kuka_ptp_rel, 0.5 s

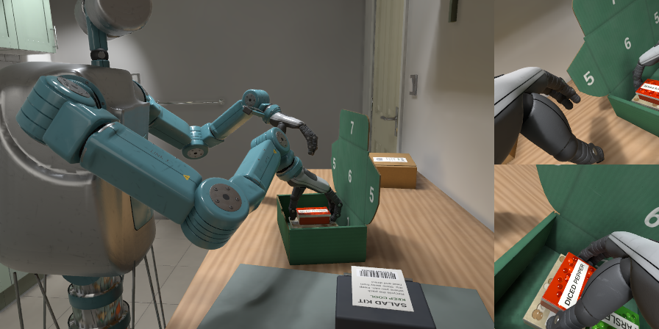R joints 60 12 -62 95 22 -84 73, 547 8 899, 1 21 -98, 100 -8 0, 84, tips 15 -2 124, 21 97 125, 4 97 125. L joints 46 43 -21 109 65 -71 14, 546 201 1020, 9 -34 -93, -89 40 -24, 70, tips 15 -5 125, 21 -89 125, 4 -89 125. Torso joints 294. Base. Camera 336 -879 1230, 6 98 -21, 100 -7 -4

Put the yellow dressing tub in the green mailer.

R: PTP_REL {A1 1.79, A2 0.18, A3 1.70, A4 2.55, A5 1.87, A6 -3.70, A7 -0.51}
R: GRIP(83.5)
R: SET_thumb({thumb_x -0.2, thumb_y 3.6, thumb_z 0.0})
R: SET_index({index_x 0.1, index_y -3.0, index_z 0.0})
R: SET_middle({middle_x -0.1, middle_y -3.7, middle_z 0.0})
